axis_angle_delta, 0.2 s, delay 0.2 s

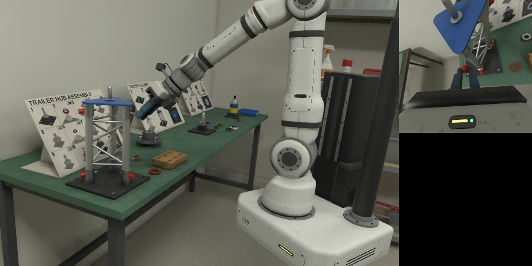R 359 -377 264, 57 -39 -72, -79 -51 -34, 14. Base. Camera 764 584 490, -53 -81 -26, -84 53 7

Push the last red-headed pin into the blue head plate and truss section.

position: 1.4 -2.1 0.0; gripper: 0.0
base: 0.0 0.0 0.0
